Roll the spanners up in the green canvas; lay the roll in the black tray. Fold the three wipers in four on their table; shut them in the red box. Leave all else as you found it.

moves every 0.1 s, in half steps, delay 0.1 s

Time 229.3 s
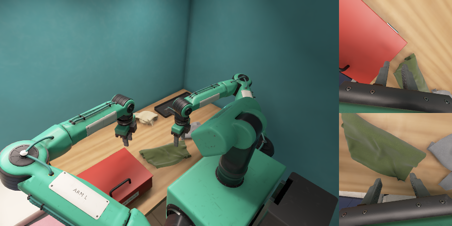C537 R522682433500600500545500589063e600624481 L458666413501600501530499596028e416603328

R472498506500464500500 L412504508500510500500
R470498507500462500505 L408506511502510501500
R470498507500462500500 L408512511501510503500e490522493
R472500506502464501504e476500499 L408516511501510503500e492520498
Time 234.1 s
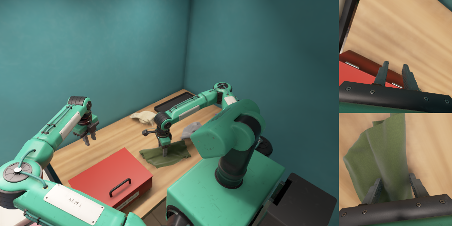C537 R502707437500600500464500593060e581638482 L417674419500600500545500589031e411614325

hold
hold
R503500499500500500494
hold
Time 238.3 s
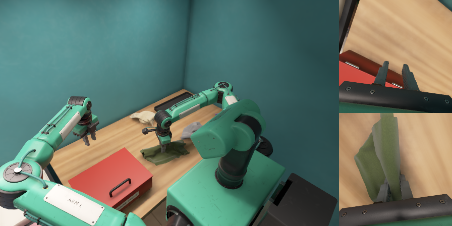C537 R502704437500600500463500593020e582637482 L417674419500600500545500589031e411614325

R501496498
R501494498
R501492498
R503492499
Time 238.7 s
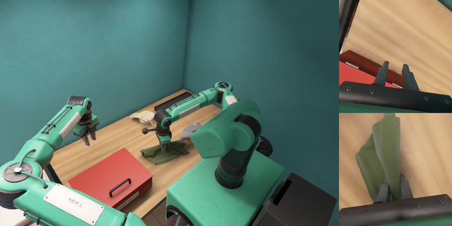C537 R502704437500600500464500593020e582637482 L416674419500600500545500589031e411614325

R501490498
R501490498
R501492498
R501494498
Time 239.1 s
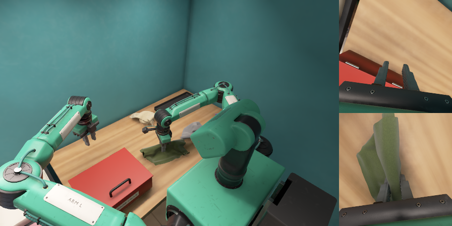C537 R502703437500600500464500593020e582636482 L417674419500600500545500589031e411614325

hold
hold
R501490498
R501484498
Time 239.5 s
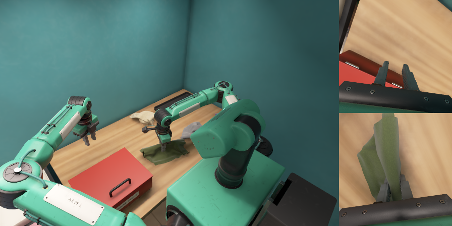C537 R502702437500600500464500593020e582636482 L416674419500600500545500589031e411614325

R503476499
R503472499
R500468500502500501500
R499470502504498502500
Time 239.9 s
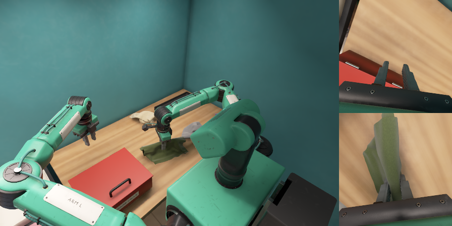C537 R502698437500600500464500593020e583634482 L417674419500600500545500589031e411614325

R499470506504496502500
R500472509503496504500
R499474511503498504500
R499478511504498502500
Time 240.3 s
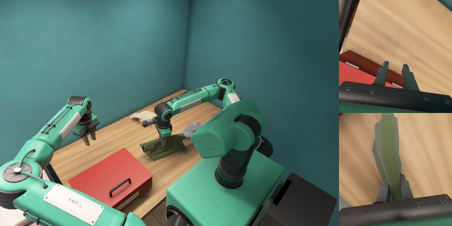C537 R502692439498600502461497592020e584631482 L416674419500600500545500589031e411614325

R497482510504498502500
R497486505
R499492502e500494500
Re500494500
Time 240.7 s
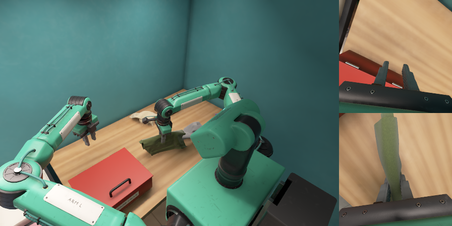C537 R501689441497600504461495592020e585630481 L416674419500600500545500589031e411614325

hold
hold
hold
hold
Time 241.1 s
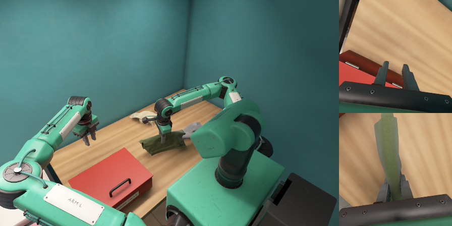C537 R501689441497600504461495592020e585629481 L416674419500600500545500589031e411614325

hold
hold
R505494516502498501500
R510488538504496502500
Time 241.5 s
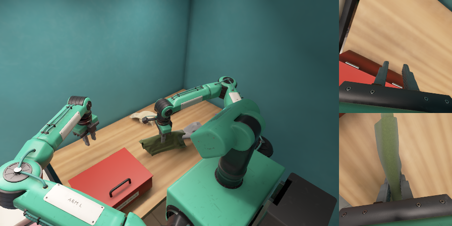C537 R501689441496600504460495592020e586629481 L416674419500600500545500589031e411614325

R515482561505494504500
R518480576505492504500
R519480583507492504500
R519482585507492504500e547500499
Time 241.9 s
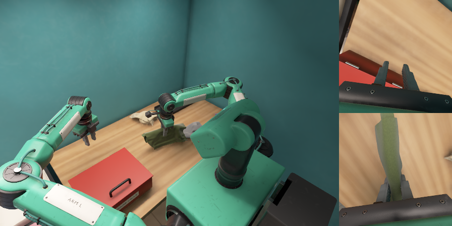C537 R504686455493600506456491589020e597630482 L417674419500600500545500589031e411614325

R519484585506492505500e544502497
R519486585506492505500e544504497
R519490583507492504500
R519492583507492504500
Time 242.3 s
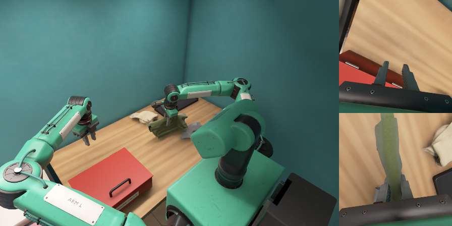C537 R508683474489599510451486586020e606631481 L417674419500600500545500589031e411614325

R519494583507492504500
R521496584507492504500
R523498585507494504500
R524496583507494504500e524504496
